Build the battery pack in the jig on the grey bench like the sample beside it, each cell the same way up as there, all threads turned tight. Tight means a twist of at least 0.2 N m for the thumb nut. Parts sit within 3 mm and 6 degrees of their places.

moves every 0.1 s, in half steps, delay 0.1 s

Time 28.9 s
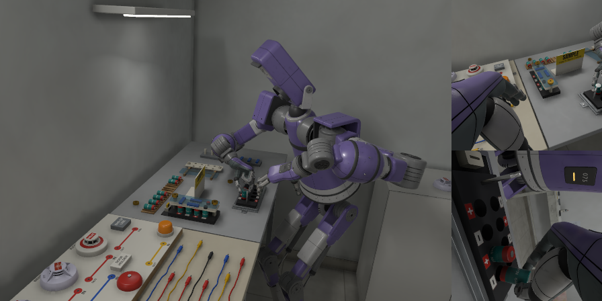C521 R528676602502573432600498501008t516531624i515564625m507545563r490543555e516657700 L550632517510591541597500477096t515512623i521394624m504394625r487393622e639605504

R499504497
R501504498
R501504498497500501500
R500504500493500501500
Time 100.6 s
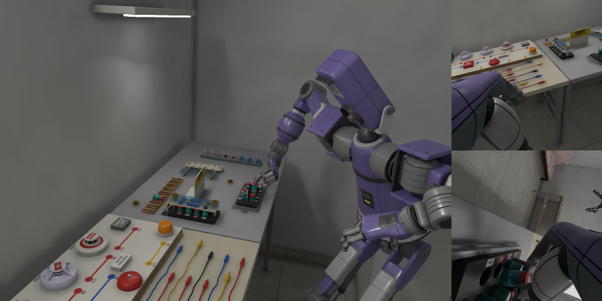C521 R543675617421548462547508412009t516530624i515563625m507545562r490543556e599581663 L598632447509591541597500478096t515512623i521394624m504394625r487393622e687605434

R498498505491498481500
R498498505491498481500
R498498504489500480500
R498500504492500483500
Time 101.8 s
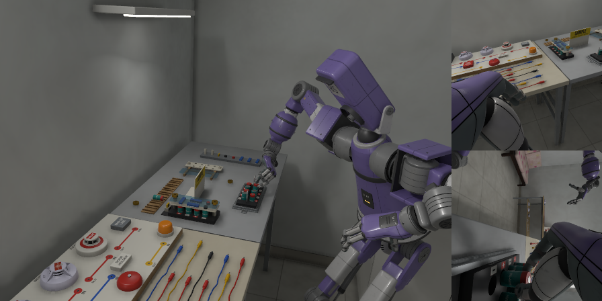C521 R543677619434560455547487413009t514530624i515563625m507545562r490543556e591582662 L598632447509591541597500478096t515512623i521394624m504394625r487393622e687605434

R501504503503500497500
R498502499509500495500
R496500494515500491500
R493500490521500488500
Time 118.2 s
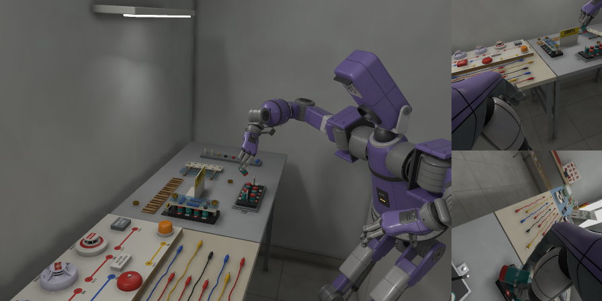C521 R523645592461592499502500400009t515530624i515562625m507545562r490543556e592602666 L612632453510591541597500476096t515512623i521394624m504394625r487393622e701605438

R525494531505490522500
R546508558509482539500
R562528576509476552500
R565546584508472556500
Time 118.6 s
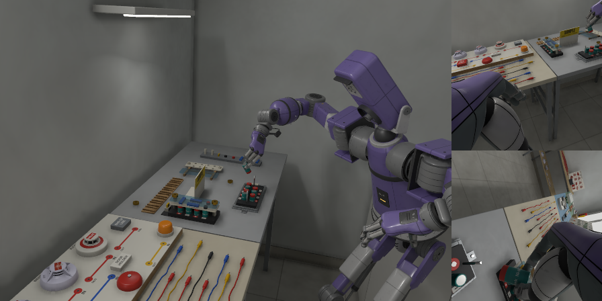C521 R529646601442582499511506401009t515530624i515562625m507545562r490544556e605597670 L612632453510591541597500476096t515512623i521394624m504394625r487393622e701605438

R561556583506472555500e652564507
R555568577503472552500t501510497i502490497e644618492
R555588573502470549500t501512497i502488497e628646470 Le501504498
R545594555501474542500t501514496i502486496e591638458
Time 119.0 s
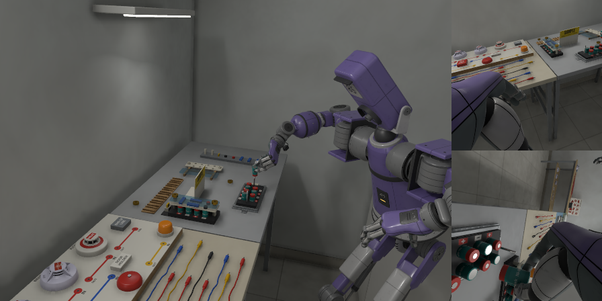C521 R540658618416553486525515404009t516530624i516562625m507545562r490544556e637608671 L612632453510591541597500476096t515512623i521394624m504394625r487393622e701605438

R528586530499482526500t501516495i502484495e549598465
R512564512500492511500t501518494i503482493e511552481
R504544506t501520493i503480492
R501524503
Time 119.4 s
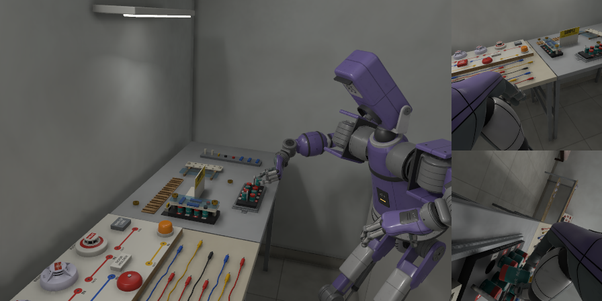C521 R545673624410537477532519407008t515530624i515562625m507545562r490544556e650630664 L612632453510591541597500476096t515512623i521394624m504394625r487393622e701605438

R500510500503500499500t501517494i503483494
R500502500t501511497i502489497
Rt500509498i501492498
hold
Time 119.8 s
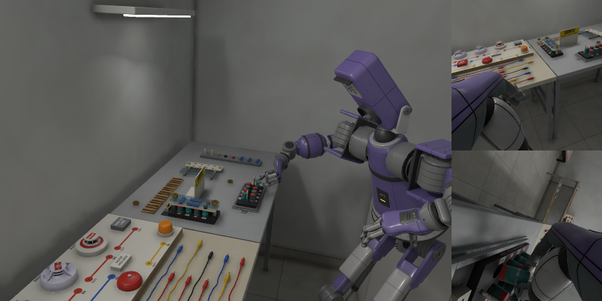C521 R545675624410537477532520408008t515530624i515562626m507545562r490543556e650632664 L612632453510591541597500476096t515512623i521394624m504394625r487393622e701606438

Ri501491497
hold
R497502501499498502500
R497504501498498504500
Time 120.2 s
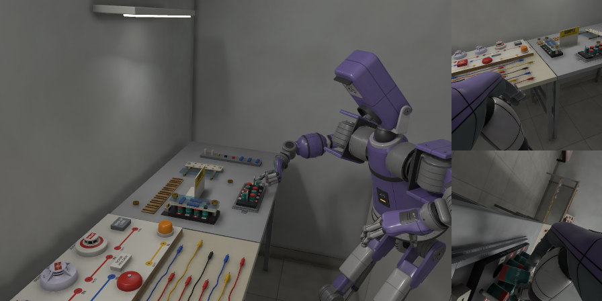C521 R545675624410537477532520408009t515530624i515562625m507545562r490544556e650631664 L612632453510591541597500476096t515512623i521394624m504394625r487393622e701606438

R497504501
R499504502
R500506500
R501506498
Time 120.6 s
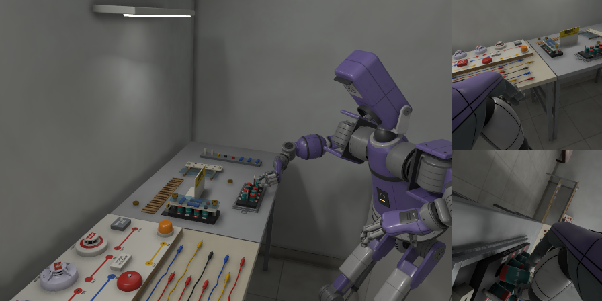C521 R545676624410536476533520408009t515530624i515562625m507545562r490543556e650633664 L612632453510591541597500476096t515512623i521394624m504394625r487393622e701606438

R503504499
R503504499
R503504499499500497500
R500502500495500496500
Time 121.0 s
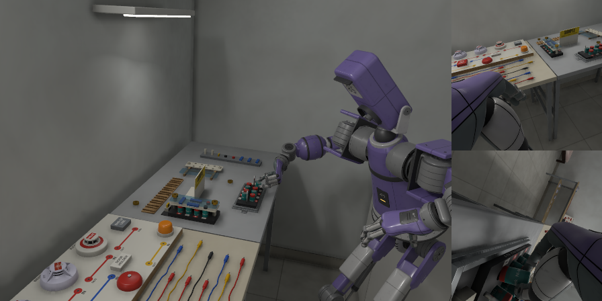C521 R545677624410536476533520408009t515530624i515562625m507545562r490543556e650634663 L612632453510591541597500476096t515512623i521394624m504394625r487393622e701606438

R497502503492500490500
R493502506486500483500
R492502507484500482500
R492502507484500482500
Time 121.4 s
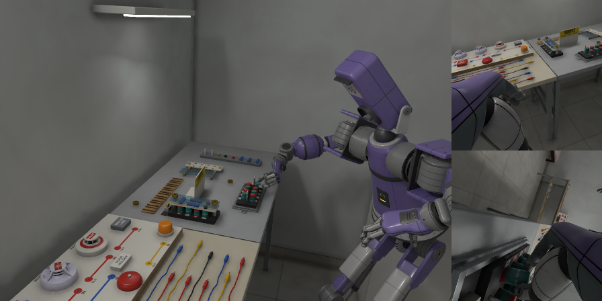C521 R544678625413542473534510406009t514530624i515562625m507545562r490544556e647633664 L612632453510591541597500476096t515512623i521394624m504394625r487393622e701606438

R494504504489500486500
R497506503493500490500
R499508502495500496500
R500508500
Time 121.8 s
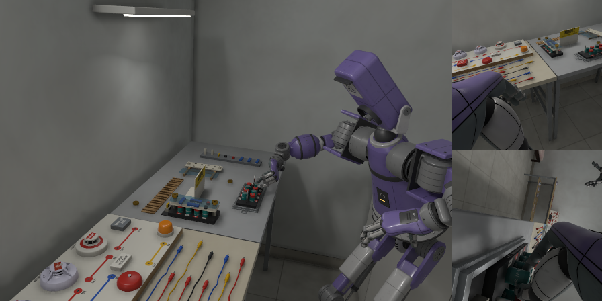C521 R544679625418548470535500406009t515530624i515562625m507545562r490543556e643633666 L612632453510591541597500476096t515512623i521394624m504394625r487393622e701606438

R500506500
hold
Rt502510498
hold
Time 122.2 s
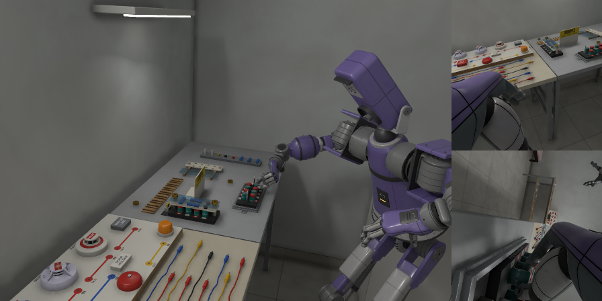C521 R544680625417547469535499406009t514530624i515562625m507545562r490543556e643634666 L612632453510591541597500476096t515512623i521394624m504394625r487393622e701606438

Rt502508498i501493498
Rt500503499i500497499
Rt500499500i500501500
Rt500499500i500501500
Rt500498500i500502500
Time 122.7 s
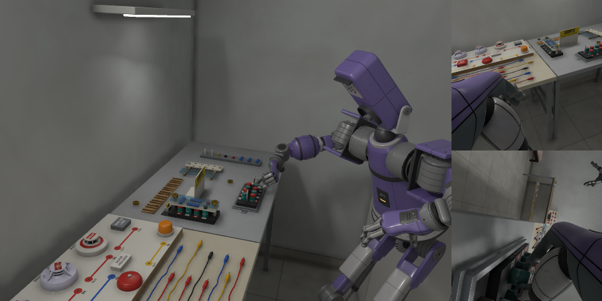C521 R544680625417547469535499406010t514529624i515563625m507545562r490544556e643634666 L612632453510591541597500476096t515512623i521394624m504394625r487393622e701606438

Rt500498500i500502500
Rt500497500i500503500
hold
Rt501499500i500502500m500499505r500498504
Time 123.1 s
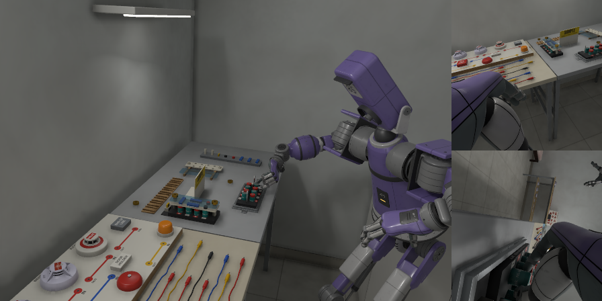C521 R544680625418547469535499406015t514526625i515566625m507545562r490544556e643634666 L612632453510591541597500476096t515512623i521394624m504394625r487393622e701606438

Rm500498507r500497506
R500498500m499499508r500498507
R500488500m499500506r500499506
R500474500m499500505r500500504
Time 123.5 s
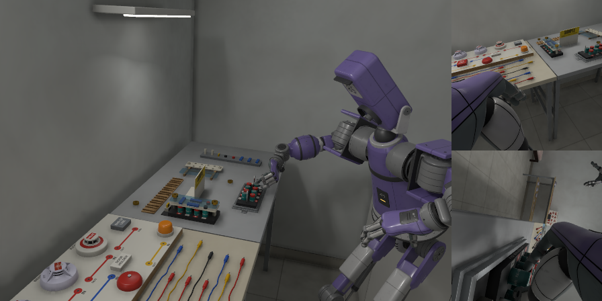C521 R544680625418547469535499406015t515525625i515568625m507543570r490541562e643634666 L612632453510591541597500476096t515512623i521394624m504394625r487393622e701606438

R500468500m500500502r500500503
R500466500501500498500m500500502
R497458503509508491500
R492450503520516480500
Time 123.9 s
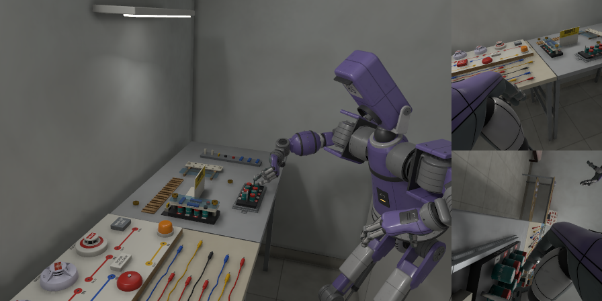C521 R544673625418549470534500406015t515525625i515568626m506543573r490541566e644631666 L612632453510591541597500476096t515512623i521394624m504394625r487393622e701606438

R488452503527526468500
R485460504528534462500
R480464506524542456500
R476466509518554451500e417356495
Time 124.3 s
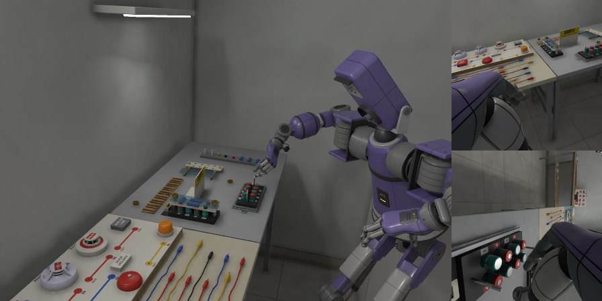C521 R541664627429571498516513402015t515525625i515568626m506543574r490541566e638608671 L612632453510591541597500476096t515512623i521394624m504394625r487393622e701606438

R471470511505564450500e414380486
R467480516487570461500
R470490522475568478500
R480504520472554494500
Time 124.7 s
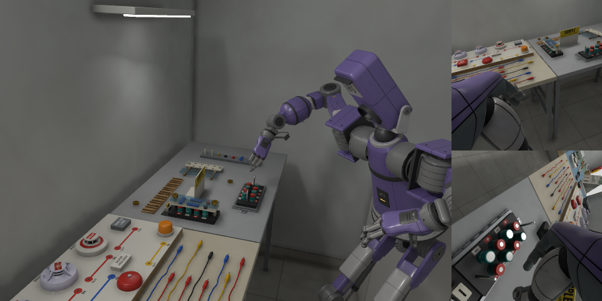C521 R536660631461589522475513404015t515525625i515568626m506543574r490541566e622584669 L612632453510591541597500476096t515512623i521394624m504394625r487393622e701605438

R489514515476536505500
R494520508487518505500
R498518504
hold
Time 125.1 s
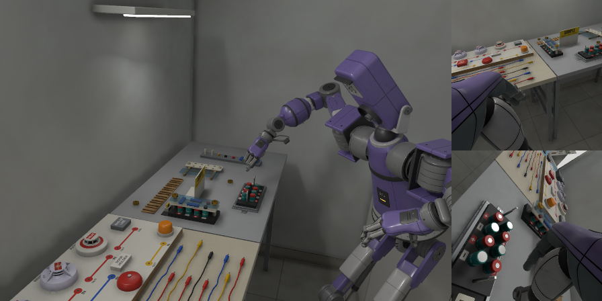C521 R534663633465592518454500411015t515525625i515568626m506543574r490541566e622584669 L612632453510591541597500476096t515512623i521394624m504394625r487393622e701605438

hold
R500500500
hold
hold
B500498500
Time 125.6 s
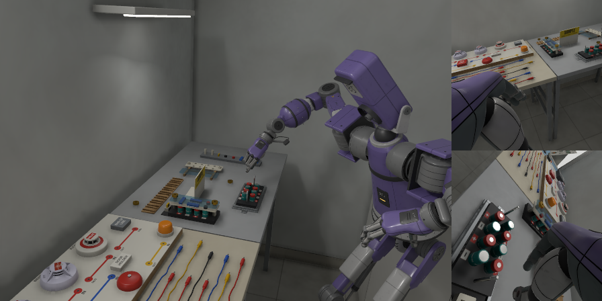C521 R534664633465592518454500411015t515525625i515568626m506543574r490541566e621584669 L612632453510591541597500476096t515512623i521394624m504394625r487393622e701605438

B500495500
B500491500
B500488500
B500486500
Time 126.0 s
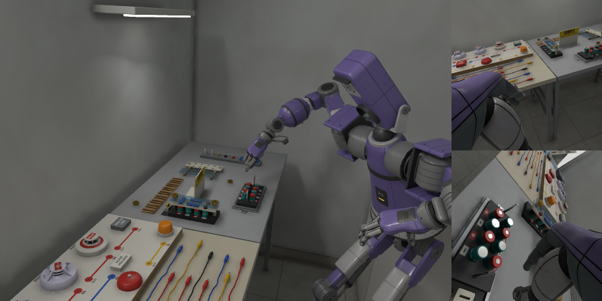C521 R533664636465592518454500411015t515525625i515568626m506543574r490541566e620584671 L611632455510591541597500476096t515512623i521394624m504394625r487393622e700605440

B500483500
B500480500
B500477500
B500475500
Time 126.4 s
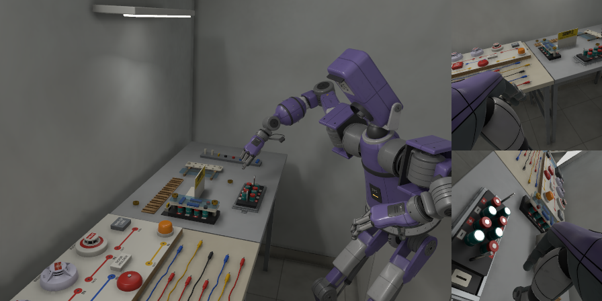C521 R529664643465592518454500411015t515525625i515568626m506543574r490541566e617584678 L608632462510591541597500476096t515512623i521394624m504394625r487393622e697605446

B500472500
B500469500
B500468500
B500466500
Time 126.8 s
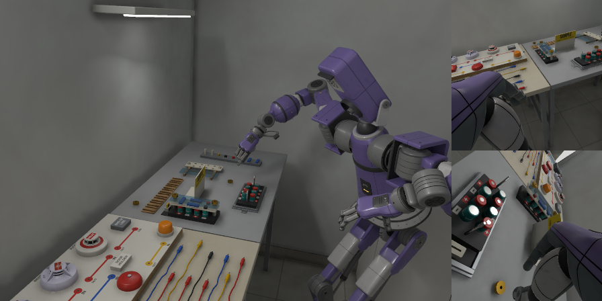C521 R524664654465592518454500411015t515525625i515568626m506543574r490541566e612584688 L602632473510591541597500476096t515512623i521394624m504394625r487393622e691605457

B500464500
B500462500
B500462500
B500461500
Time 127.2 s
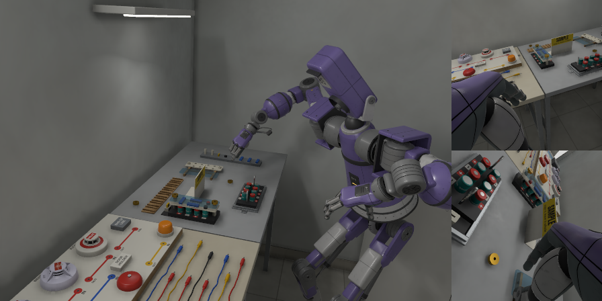C521 R517664668465592518454500411015t515525625i515568626m506543574r490541566e605584702 L595632487510591541597500476096t515512623i521394624m504394625r487393622e685605470

B500461500
B500460500
B500459500
B500461500
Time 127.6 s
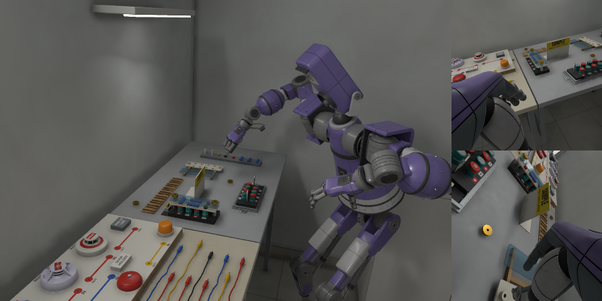C521 R510664683465592518454500411015t515525625i515568626m506543574r490541566e598584717 L588632502510591541597500476096t515512623i521394624m504394625r487393622e677605486

B500460500
B500460500
B500461500
B500463500
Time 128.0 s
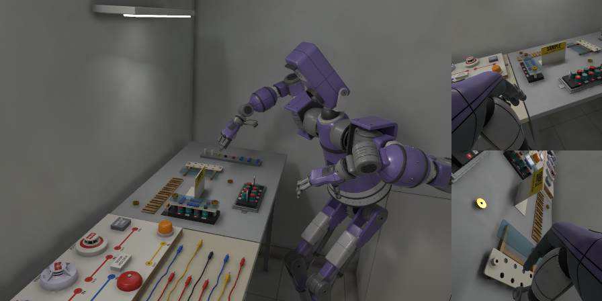C521 R502664698465592518454500411015t515525625i515568626m506543574r490541566e590584732 L580632517510591541597500476096t515512623i521394624m504394625r487393622e670605501

B500465500
B500466500
B500467500
B500469500
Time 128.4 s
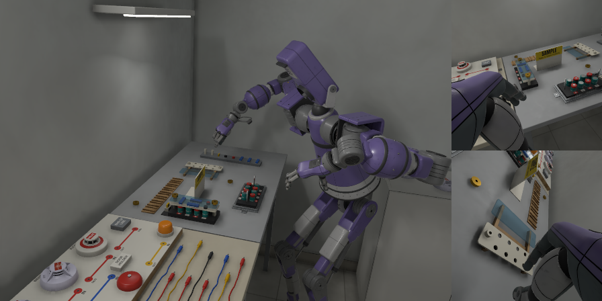C521 R496664711465592518454500411015t515525625i515568626m506543574r490541566e584584746 L574632531510591541597500476096t515512623i521394624m504394625r487393622e663605515

B500472500
B500475500
B500477500
B500479500
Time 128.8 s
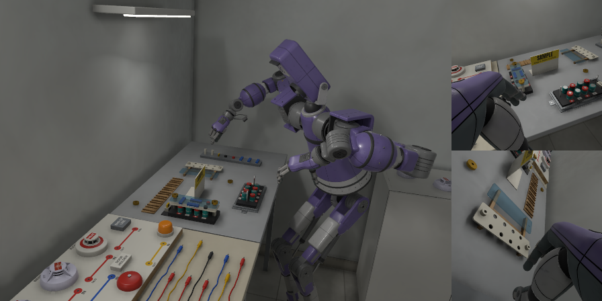C521 R490664722465592518454500411015t515525625i515568626m506543574r490541566e578584757 L568632541510591541597500476096t515512623i521394624m504394625r487393622e658605526

B500482500
B500486500
B500489500
B500491500
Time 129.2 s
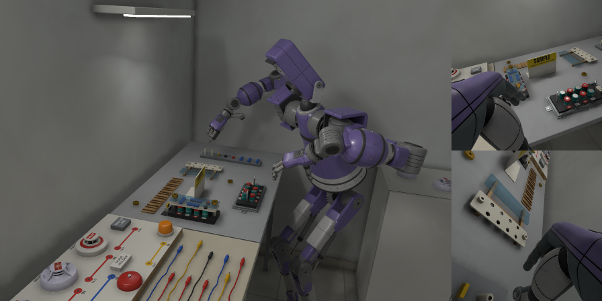C521 R487664729465592518454500411015t515525625i515568626m506543574r490541566e575584764 L565632548510591541597500476096t515512623i521394624m504394625r487393622e654605533

B500494500
hold
hold
hold
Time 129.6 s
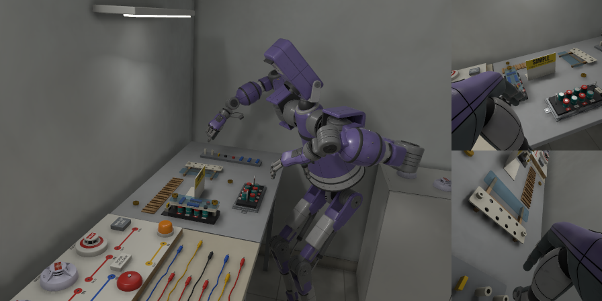C521 R486664731465592518454500411015t515525625i515568626m506543574r490541566e574584766 L564632550510591541597500476096t515512623i521394624m504394625r487393622e653605535

R494498504495504491500t500503499i500498499
R484498510489510480500t500507499i500493499m500500499r500500498
R474504519480520467500t500502500i500498500m500500501r500499500
R467512525471526456500t500505499i500495499m500500499r500500499
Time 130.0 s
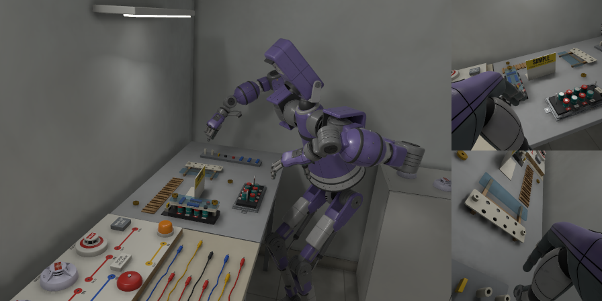C521 R485664732475596514449500414009t515529624i515564625m506543573r490541565e572586767 L564632550510591541597500476096t515512623i521394624m504394625r487393622e653605535

R462522527463528450500t500497501i500502501m500501501r500500501
R461532528460530451500
R468540523467524461500
R479540517478516475500
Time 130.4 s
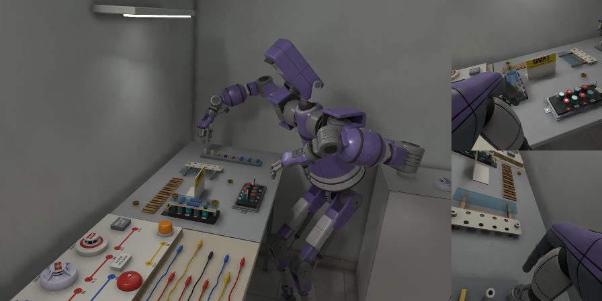C521 R478669736511599490433500426012t515528625i515566626m506544574r490540566e557595767 L564632550510591541597500476096t515512623i521394624m504394625r487393622e653605535

R491532509488508488500
R498524504
hold
R499504502
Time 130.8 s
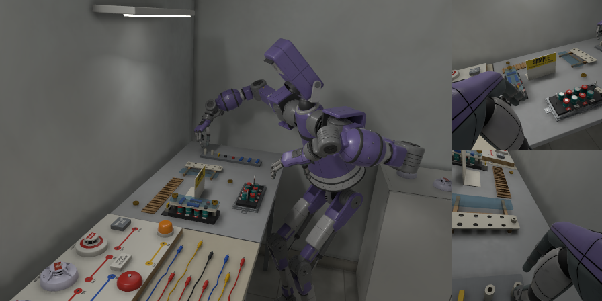C521 R477675738519596481429500429013t515527625i515566626m506544574r490541566e550600765 L564632550510591541597500476096t515512623i521394624m504394625r487393622e653605535

hold
hold
R504504500500502500500
R509510500
R508514501
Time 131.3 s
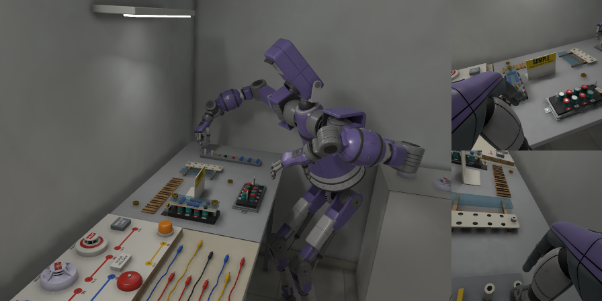C521 R477676738518596481429500430013t515527625i515566626m506544574r490541566e550600765 L564632550510591541597500476096t515512623i521394624m504394625r487393622e653605535

R502518501
R500522500
R500524500
R500518500
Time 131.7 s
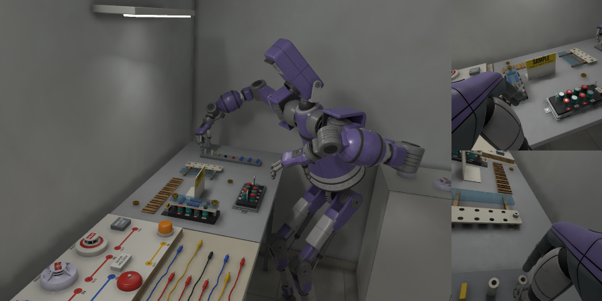C521 R478680738518596481429500430013t515527625i515566626m506544574r490541566e550601765 L564632550510591541597500476096t515512623i521394624m504394625r487393622e653605535

R500514500
hold
hold
hold
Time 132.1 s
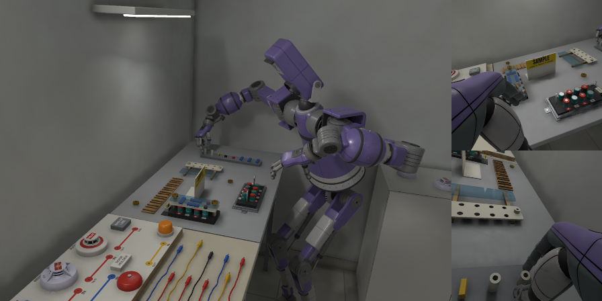C521 R478683738518596481428500430013t515527625i515566626m506544574r490541566e549602765 L564632550510591541597500476096t515512623i521394624m504394625r487393622e653605535

Rt500507500i500493500
hold
Rt500507500i501493500
Rt500506500i501493500
Rt500502499i500497499
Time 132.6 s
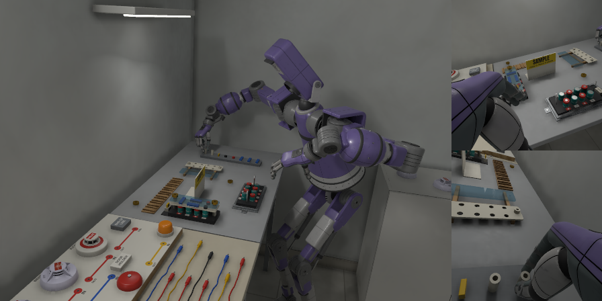C521 R478683738518596481428500430004t515533625i516560626m506544574r490541566e549602765 L564632550510591541597500476096t515512623i521394624m504394625r487393622e653605535

Rt500506498i501493497m500500499r500500499
Rt501509497i502490496m500500497r500500497
Rt501510497
R500492500i501491497m500500497r500500497
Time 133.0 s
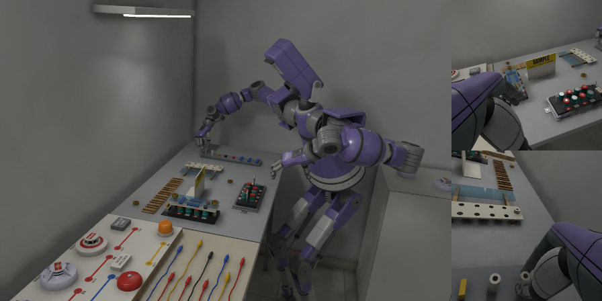C521 R478683738518596481428500430002t515534625i516558626m506544573r490541565e549602765 L564632550510591541597500476096t515512623i521394624m504394625r487393622e653605535

R501478498m500500497r500500497
R505462489499496502500m500500497
R510454474496490505500m500500497r500500497
R521454444490480507500
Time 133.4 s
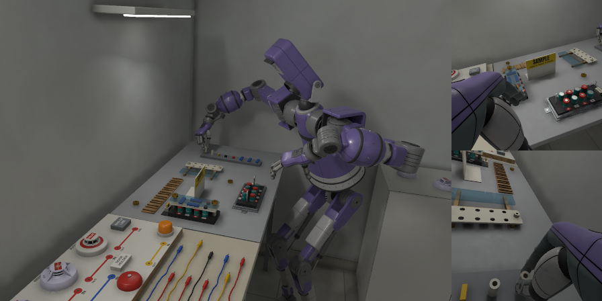C521 R478678737518597481429499429002t515535624i516558626m506544569r490541561e551600766 L564632550510591541597500476096t515512623i521394624m504394625r487393622e653605535

R531456411487470509500m500500497r500501497
R539462390483462512500
R543468381482458511500
R543472375483454508500m500500497r500501498
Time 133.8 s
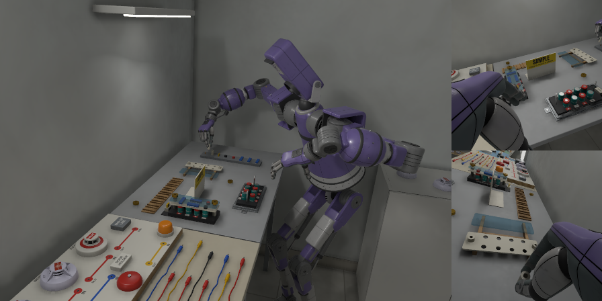C521 R484669720515596476445488417002t515535624i516558626m506544566r490541558e554598766 L564632550510591541597500476096t515512623i521394624m504394625r487393622e653605535

R542476372484454506500
R541482374488456503500
R543484370488454501500
R541484374491456500500
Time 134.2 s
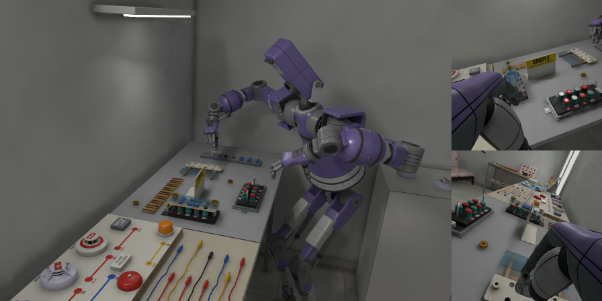C521 R494664693519594472476477406002t515535624i516558626m507545563r490542556e548602765 L564632550510591541597500476096t515512623i521394624m504394625r487393622e653605535

R541486374494456499500
R542488372496456498500
R544490368498454499500
R542490372502456501500e400540411
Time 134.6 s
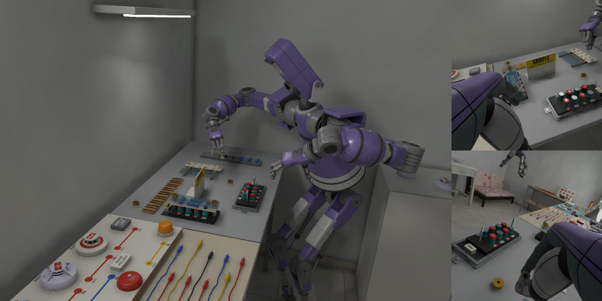C521 R504661666529593476508473404002t515535624i516558626m507545563r490542556e531611756 L564632550510591541597500476096t515512623i521394624m504394625r487393622e653605535

R544492368504456502500
R542492368507456503500
R545494367509456504500
R546496369510456507500e428508338
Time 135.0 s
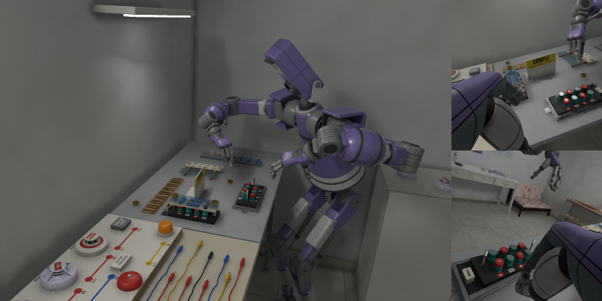C521 R514659639533594490540476411002t515535624i516558626m507545563r490542556e510619733 L564632550510591541597500476096t515512623i521394624m504394625r487393622e653605535

R548498368511456509500e446494324
R548500368514456513500e466488313
R546506374513458515500e491488316
R542512387512462517500e510484331
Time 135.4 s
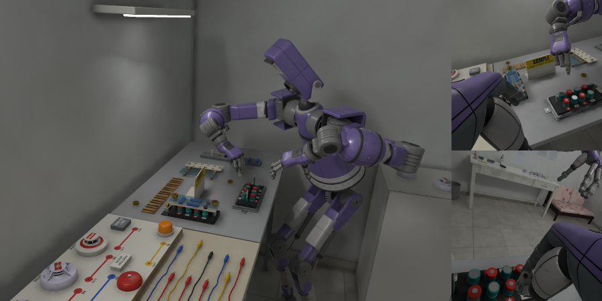C521 R523658612528596509567487427002t515535624i516558626m507545563r490542556e498620696 L564632550510591541597500476096t515512623i521394624m504394625r487393622e653605535

R533516416509472513500e521488376
R522520451505482509500e518496425
R509520480
R502514496
